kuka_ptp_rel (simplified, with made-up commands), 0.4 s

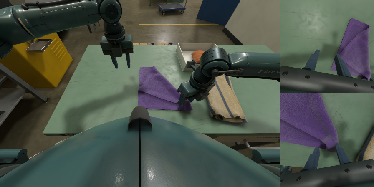R joints 93 57 -103 131 -97 80 54, 343 -198 872, 3 1 -100, 35 -94 0, 44. L joints 96 28 -90 95 93 -89 69, 480 77 957, 6 -4 -100, 4 -100 5, 44. Torso joints 348. Base. Head 0 54. Camera 102 -1 1265, 58 0 -81, 0 -100 0

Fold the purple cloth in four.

R: PTP_REL {A1 3.38, A2 -11.40, A3 4.29, A4 -2.33, A5 7.32, A6 3.43, A7 0.07}
L: PTP_REL {A1 -2.60, A2 -6.40, A3 -1.58, A4 -12.06, A5 -2.49, A6 7.30, A7 -23.20}
SET_torso({t1 -2.2})
